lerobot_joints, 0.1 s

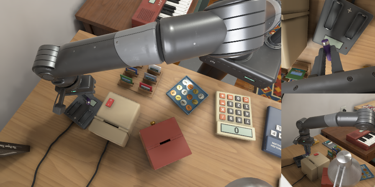R joints 11 59 -51 69 45 77 86, 612 -406 76, -5 9 -99, 55 -83 -10, 14. Camera 703 -129 633, -34 -19 -92, -51 86 1
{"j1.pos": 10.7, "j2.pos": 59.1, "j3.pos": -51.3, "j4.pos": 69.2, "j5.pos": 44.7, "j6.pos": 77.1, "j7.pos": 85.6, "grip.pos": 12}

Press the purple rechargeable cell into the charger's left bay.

{"j1.pos": 11.6, "j2.pos": 62.4, "j3.pos": -52.0, "j4.pos": 62.8, "j5.pos": 48.9, "j6.pos": 81.0, "j7.pos": 105.8, "grip.pos": 0}
